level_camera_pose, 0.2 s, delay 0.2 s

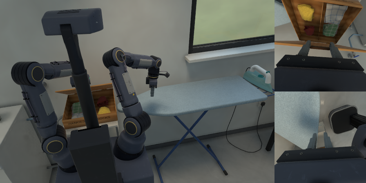R 49 703 1086, -9 100 -2, -4 -2 -100, 22. L -391 627 1077, -10 86 50, -98 0 -21, 60. Base. Camera 1745, -4 53 85, 100 7 0
R512676522491600498496498400022 L402657519490586550402500479060 B500500500

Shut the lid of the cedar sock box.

L403664515489586549402499479057
